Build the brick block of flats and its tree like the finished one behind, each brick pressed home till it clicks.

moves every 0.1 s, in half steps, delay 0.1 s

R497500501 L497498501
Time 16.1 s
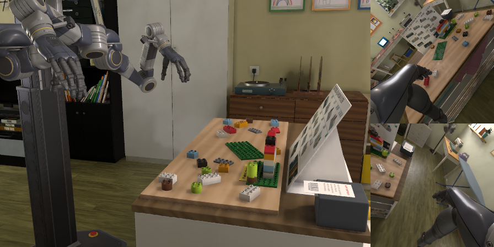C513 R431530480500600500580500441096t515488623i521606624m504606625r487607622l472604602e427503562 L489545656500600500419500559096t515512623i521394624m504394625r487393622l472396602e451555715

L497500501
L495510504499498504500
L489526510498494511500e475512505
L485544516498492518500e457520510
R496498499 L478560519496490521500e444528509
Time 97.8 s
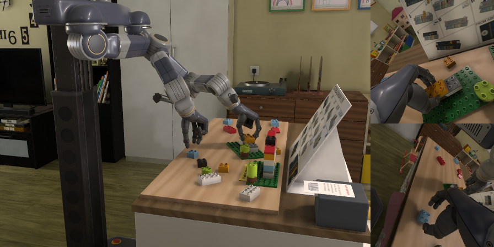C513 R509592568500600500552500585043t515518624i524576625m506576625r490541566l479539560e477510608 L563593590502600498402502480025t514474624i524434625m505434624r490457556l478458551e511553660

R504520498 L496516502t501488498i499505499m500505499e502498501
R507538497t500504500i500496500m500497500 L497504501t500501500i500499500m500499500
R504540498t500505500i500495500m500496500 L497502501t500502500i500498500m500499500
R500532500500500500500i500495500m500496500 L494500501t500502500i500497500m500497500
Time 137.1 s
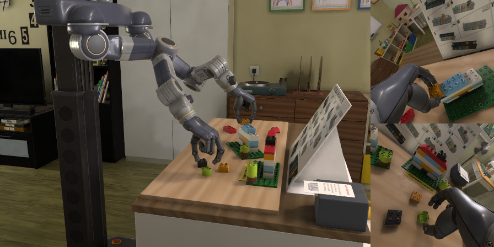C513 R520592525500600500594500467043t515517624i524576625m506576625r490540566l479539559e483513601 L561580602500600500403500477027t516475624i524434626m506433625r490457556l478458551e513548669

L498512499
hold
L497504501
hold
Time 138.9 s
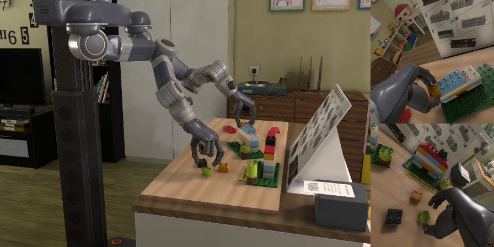C513 R521597525500600500594500466043t515517624i524576625m506576625r490540566l479539559e483516600 L561583602500600500403500477028t515477624i524434626m505433625r489457556l478458551e513549669

Re467566514 Lt500502500i500497500m500497500
Re458576513 Lt500502500i500496500m500496500
Re455576507 Lt500507499i500492500m500492500r500500502l500501501
Re455576499 Lt500506500i500493500r500501504l501503503
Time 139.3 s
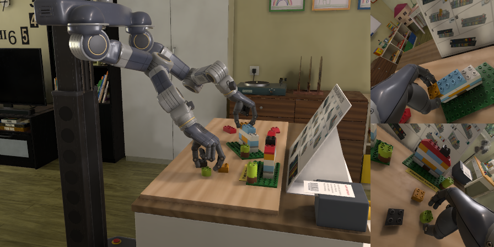C513 R521597525500600500594500466043t515517624i524576625m506576625r490540566l479539559e475531603 L561584602500600500403500477036t515480624i524429626m505428625r489457557l478458551e513549670

Re452576493 Lt500503500m501496501l501501504
Re452574486 Lr501503504l501501503
Re451572480 Lr501502504l500499504
Re451570473 Lt500499500l501501504
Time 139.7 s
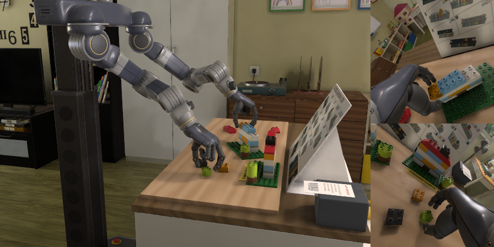C513 R521597525500600500594500466043t515517624i524576625m506576625r490540566l479539559e464547601 L561584602500600500403500477044t515483624i524424626m506424626r490460562l478460556e513549670

Re451566466 Lr500500502l501501504
Re451562461 Lr500500502
Re451560454 Ll500500501
Re452556450 Lr500499501
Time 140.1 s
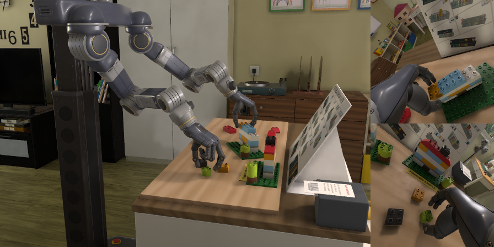C513 R521597525500600499594500466043t515517624i524576625m506576625r490540566l479539559e452561593 L561584602500600500403500477043t515482624i524424626m506424626r491460565l479461560e513549670

Rt500503500i499497500m500498500e454550446
R497510501t500505500i499495500m500496500e458540451
R497522501i500495500e470524469 L498496499
R497520501t500504500i500495500m500496500 L500490500
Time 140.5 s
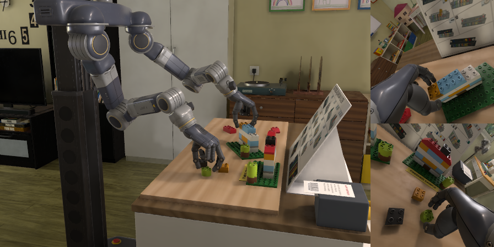C513 R520599525500600500594500466036t515521624i523571625m506572625r490540566l479539559e443570583 L561583602500600500403500477043t515482624i524424626m506424626r491460566l479461560e513549670

Rt500504500i500495500m500496500 L499484502
Ri500495500m500496500 L499474504
Rt500504500i500495500m500496500 L503462507
Rt500499500i500499500m500496501 L517466521
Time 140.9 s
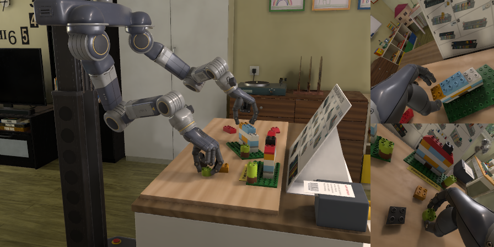C513 R520600525500600500594500466028t515524624i524566626m506567625r490540566l479539559e442570583 L562577603500600500403500477043t515482624i524424626m506424626r491460566l479461560e514547670

Rm500496501 L533478541
R500492500t500502500i500497500m500500499 L548498558500502500500e492490542
R502484504t501509499i499495499m500499499r500500498 L560514570500504500500e486494548
R514470519500502500500t501513497i499493498m500497498r500500497l501500497 L562524576e482498546
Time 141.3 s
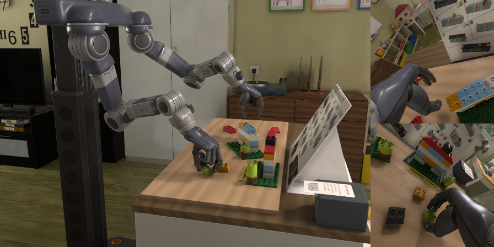C513 R521598526500600500594500466026t515524625i524565626m506566625r490540565l479539559e443570584 L574578617500600500402500479043t515482624i524424626m506424626r491460566l479461560e513545677

R529458536500504500500 L561530575500502500500e482500538
R547456552500508500500t501512497i499492498m500495498r500500497 L562530574498502499500e484500532
R559462567500510500500r500500497l501500497 L562530574498502499500e485500526
R566468574500510500500r500500497 L562528574500504500500e491496521
